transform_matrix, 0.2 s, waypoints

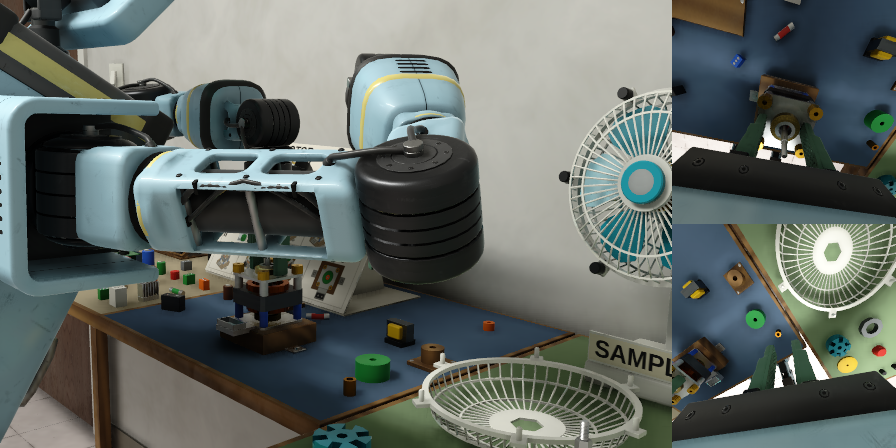R 399 -332 171, 0 0 -100, -34 -94 0, 22. L 432 -60 116, 0 1 -100, 1 -100 -1, 47. Base. Camera -249 -971 371, 66 73 -17, 75 -66 1
right matrix: 0.942 -0.337 0.003 0.399 -0.337 -0.942 0.003 -0.332 0.001 -0.004 -1.000 0.171; gripper: 0.022
left matrix: 1.000 0.008 0.004 0.432 0.008 -1.000 0.006 -0.060 0.004 -0.006 -1.000 0.116; gripper: 0.047
base: 0.000 0.000 0.000

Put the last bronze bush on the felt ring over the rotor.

right matrix: 0.942 -0.337 0.003 0.395 -0.337 -0.942 0.003 -0.325 0.001 -0.004 -1.000 0.150; gripper: 0.025
left matrix: 1.000 0.008 0.004 0.432 0.008 -1.000 0.006 -0.060 0.004 -0.006 -1.000 0.144
